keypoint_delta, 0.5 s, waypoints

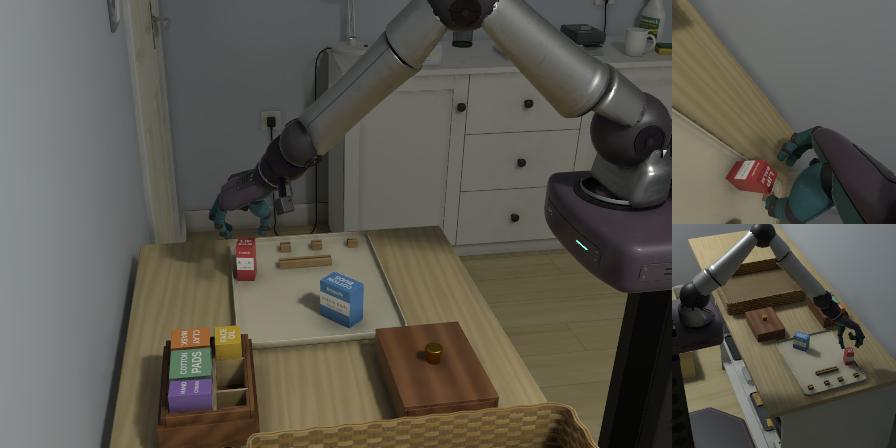R -162 624 1230, 1 91 42, -100 0 1, 46, tips 15 16 125, 24 77 125, 6 77 125, -10 40 66, -21 39 59. Base. Camera 725, 0 45 90, 100 0 0

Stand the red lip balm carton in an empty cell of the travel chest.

R500520500490500501510500501t500506500i500495500m500495500r500500500l500500500
